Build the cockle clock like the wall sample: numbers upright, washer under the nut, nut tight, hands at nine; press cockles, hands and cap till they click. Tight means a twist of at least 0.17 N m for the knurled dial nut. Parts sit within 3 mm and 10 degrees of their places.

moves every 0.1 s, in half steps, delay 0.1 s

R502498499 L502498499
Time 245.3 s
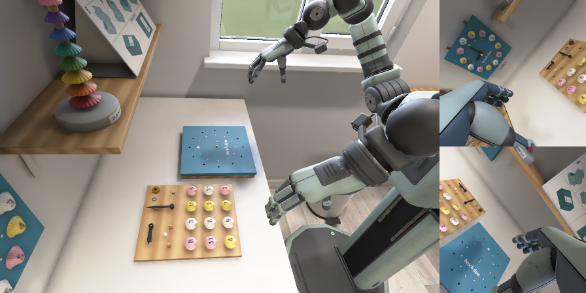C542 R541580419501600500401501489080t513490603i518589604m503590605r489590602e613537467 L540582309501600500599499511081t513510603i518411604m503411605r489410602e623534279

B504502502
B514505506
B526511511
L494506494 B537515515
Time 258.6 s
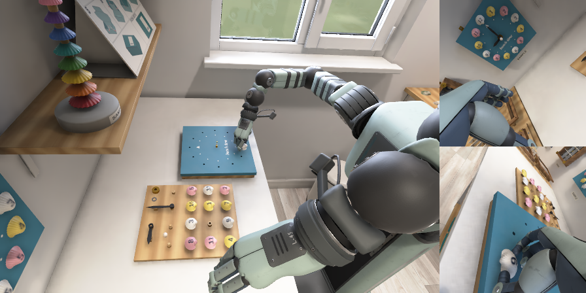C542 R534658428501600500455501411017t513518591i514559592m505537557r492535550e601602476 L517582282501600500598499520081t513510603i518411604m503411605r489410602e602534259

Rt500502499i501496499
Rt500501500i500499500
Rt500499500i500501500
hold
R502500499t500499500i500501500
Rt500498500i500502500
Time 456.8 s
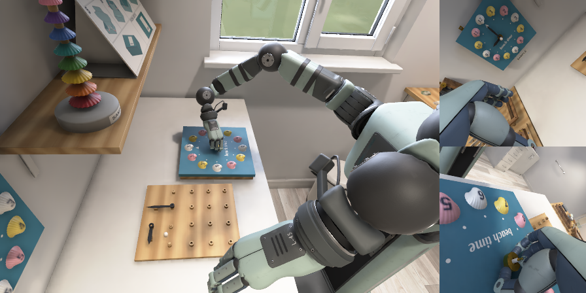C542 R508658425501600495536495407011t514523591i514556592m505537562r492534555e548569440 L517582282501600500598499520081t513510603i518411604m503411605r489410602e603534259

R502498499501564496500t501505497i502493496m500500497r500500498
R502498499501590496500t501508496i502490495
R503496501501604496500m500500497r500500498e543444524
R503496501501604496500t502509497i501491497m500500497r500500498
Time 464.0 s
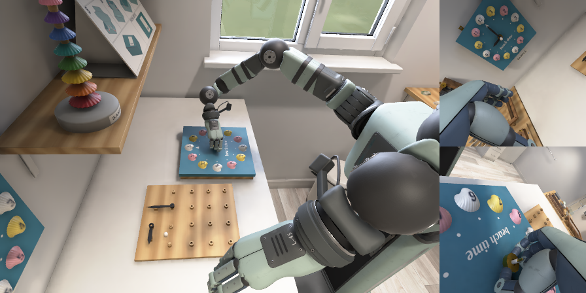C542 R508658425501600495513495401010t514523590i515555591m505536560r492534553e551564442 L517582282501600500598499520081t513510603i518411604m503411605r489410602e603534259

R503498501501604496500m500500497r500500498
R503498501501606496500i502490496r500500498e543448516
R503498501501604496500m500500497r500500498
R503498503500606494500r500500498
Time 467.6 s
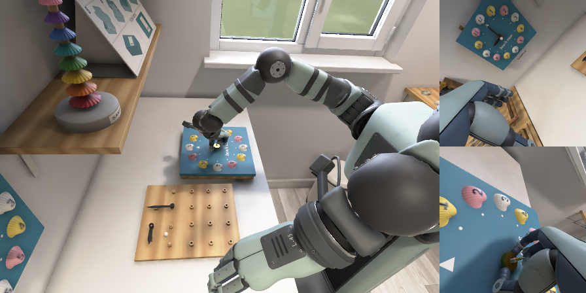C542 R509657425501600495548504587016t515519591i515558591m505537553r492537547e543557403 L517582281501600500598499520081t513510603i518411604m503411605r489410602e603534259

R501498502500396506500i499501500m500499505r500499504
R501498502500396506500t499501500m500499506r500497505
R501498504500396506500t499501500m500499506r500498506
R501500502500396506500m500500505
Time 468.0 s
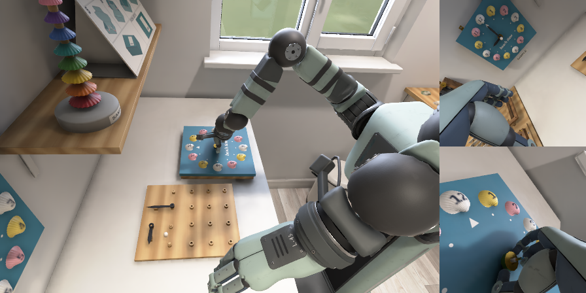C542 R509657425501600495473505596016t514519591i514559591m505536558r492534551e549547406 L517582281501600500598499520081t513510603i518411604m503411605r489410602e603534259

R501500502499394504500r500500503
R499498503499398504500r500500502
R499498503498406507500e527490582
R499498503498412507500
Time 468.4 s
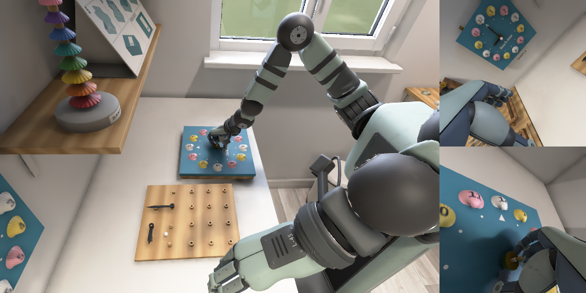C542 R509657426501600494411504545016t514520591i514559591m505536562r492534555e555542420 L517582282501600500598499520081t513510603i518411604m503411605r489410602e603534259

R500498500499412504500
R499498498499410504500
R499498498500404506500
R499498498500398506500
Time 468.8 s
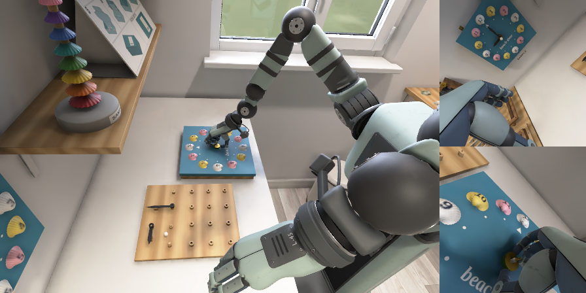C542 R508657426502600495400501491016t514520591i514559591m505536562r492534555e561546438 L517582282501600500598499520081t513510603i518411604m503411605r489410602e603534259

R499498498500394506500
R501498497498394507500
R501498497498394507500
R503498495499394504500
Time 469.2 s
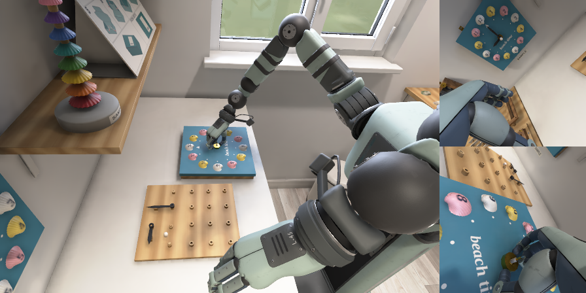C542 R508657426501600495435496424016t514520591i514559591m505536562r492534555e558554444 L517582282501600500598499520081t513510603i518411604m503411605r489410602e603534259

R503498495499394504500
R503498497499394504500
R506498498499396504500
R505498496500398506500
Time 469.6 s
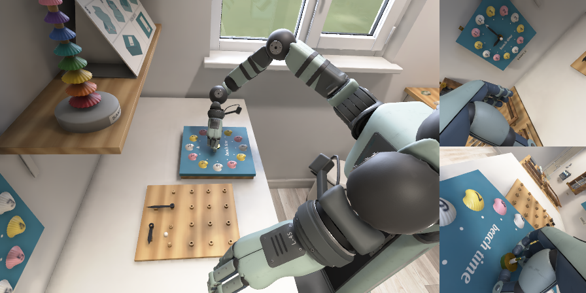C542 R508657425501600495507495400016t514520591i514559591m505536562r492534555e550566441 L517582282501600500598499520081t513510603i518411604m503411605r489410602e603534259

R504498499499430504500
R504498499500470500500
hold
hold
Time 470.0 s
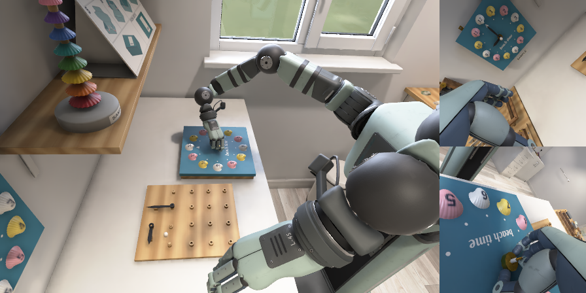C542 R508657425501600495547495412016t514520591i514559591m505536562r492534555e547571439 L517582282501600500598499520081t513510603i518411604m503411605r489410602e603534259

hold
hold
R502500499500508500500t500503500i500498500
R502500499500512500500t501505500i501495500
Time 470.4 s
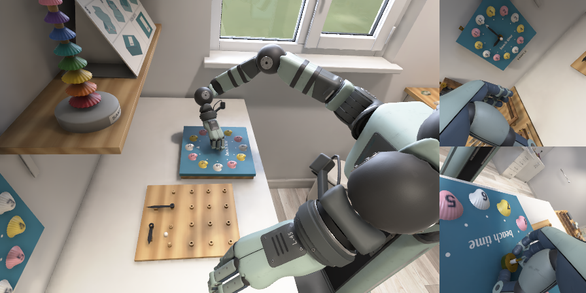C542 R508657425501600495546495411016t514520591i514559591m505536562r492534555e547571439 L517582282501600500598499520081t513510603i518411604m503411605r489410602e603534259

R502500499500514500500
R502498499500516500500t500499500i500496501
R504498499502524499500t500499499i500499500
R504498499501538497500t500503498i500496498m500500499r500500499
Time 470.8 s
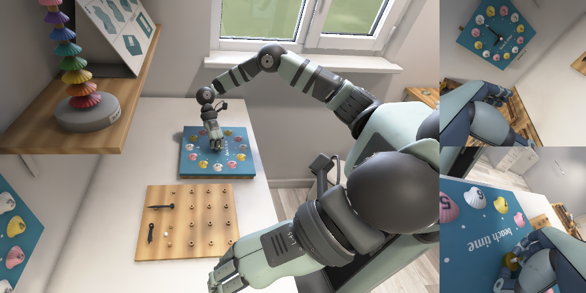C542 R508658425501600494536494407011t514522591i514555592m505536562r492534555e548569440 L517582282501600500598499520081t513510603i518411604m503411605r489410602e603534259

R502498499501564497500t501508497i502493496m500500497r500500497
R503498501501590496500t501509497i502492496
R503496501501604496500t501510497i501491496m500500497e540442521
R503496501501606496500m500500497r500500498
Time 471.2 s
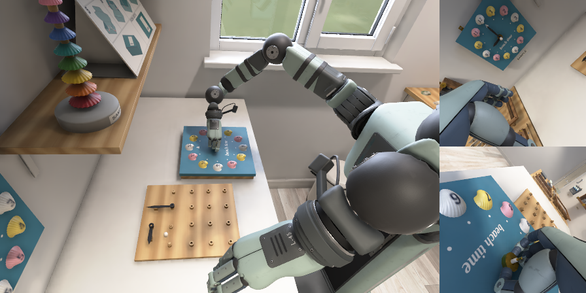C542 R508658425501600495484495401010t514523590i515554591m505536559r492534552e554559443 L517582282501600500598499520081t513510603i518411604m503411605r489410602e603534259

R503496501501604496500i501490496r500500498
R503498501501604496500m500500497r500500498
R503498501501606496500
R504498501502604493500m500500498r500500498
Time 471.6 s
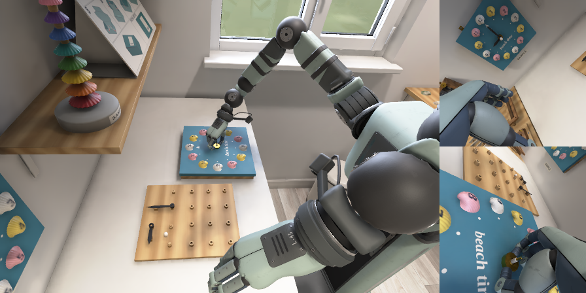C542 R508658426501600494420497441009t514523590i515555591m505537556r492534550e561549443 L517582282501600500598499520081t513510603i518411604m503411605r489410602e603534259

R504498501502600493500
R504498501501598496500m500501498r500501498
R504500499501594496500
R504500499501590496500
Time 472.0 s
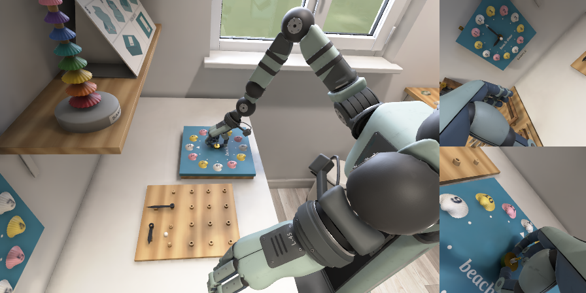C542 R508658426501600494401501510010t514523591i514555592m505537554r492535548e558543430 L517582282501600500598499520081t513510603i518411604m503411605r489410602e603534259

R504500499501590496500
R504500499500594494500r500501499
R504500499500596494500
R504500499501602496500
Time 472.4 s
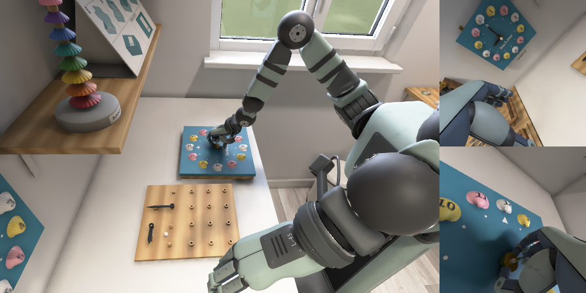C542 R508658426501600495428504569010t514523591i515555591m505538553r492536547e551544409 L517582281501600500598499520081t513510603i518411604m503411605r489410602e603534259

R504498499501606496500
R501498497501606496500
R501498497499606496500
R501498497499606496500
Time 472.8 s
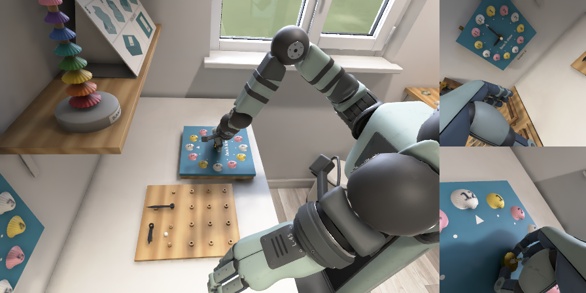C542 R509658426501600496496504600010t514523591i515555591m505538553r492536547e546551402 L517582281501600500598499520081t513510603i518411604m503411605r489410602e603534259

R501498497498606494500
R501498497498606494500
R501500497498604494500
R501498497499604496500
